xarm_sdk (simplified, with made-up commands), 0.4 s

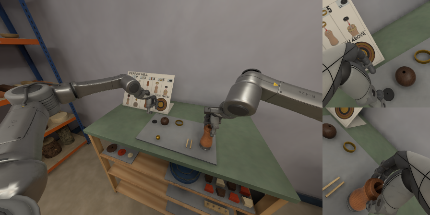R 578 -81 120, 0 0 -100, 99 17 0, 45, tips 13 20 134, 26 81 136, 7 82 136, -11 46 60. L 692 239 97, -2 -21 -98, -98 18 -2, 24, tips 15 -22 122, 17 -79 124, 7 -47 80, -11 -43 71. Base. Head 17 30. Camera 143 26 461, 83 25 -50, 28 -96 0
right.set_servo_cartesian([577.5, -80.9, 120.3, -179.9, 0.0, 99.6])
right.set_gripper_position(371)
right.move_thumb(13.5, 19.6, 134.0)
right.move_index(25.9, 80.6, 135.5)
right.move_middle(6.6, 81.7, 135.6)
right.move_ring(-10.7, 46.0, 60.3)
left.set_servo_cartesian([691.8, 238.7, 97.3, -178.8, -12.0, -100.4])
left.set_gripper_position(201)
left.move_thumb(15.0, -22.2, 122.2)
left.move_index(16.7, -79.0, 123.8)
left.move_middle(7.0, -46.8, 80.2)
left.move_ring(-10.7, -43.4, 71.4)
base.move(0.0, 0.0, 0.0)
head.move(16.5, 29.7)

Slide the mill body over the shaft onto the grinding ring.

right.set_servo_cartesian([576.6, -80.4, 105.6, -179.9, 0.0, 99.6])
right.set_gripper_position(250)
right.move_thumb(13.5, 37.6, 130.8)
right.move_index(24.6, 72.3, 134.0)
right.move_middle(6.6, 72.6, 133.4)
right.move_ring(-10.6, 45.7, 60.6)
left.set_servo_cartesian([691.9, 238.7, 97.2, -178.8, -12.1, -100.4])
left.set_gripper_position(200)
left.move_thumb(15.2, -21.8, 122.2)
left.move_index(17.3, -79.8, 123.8)
left.move_middle(7.0, -46.9, 79.5)
left.move_ring(-10.7, -43.4, 71.5)
base.move(0.0, 0.1, 0.0)
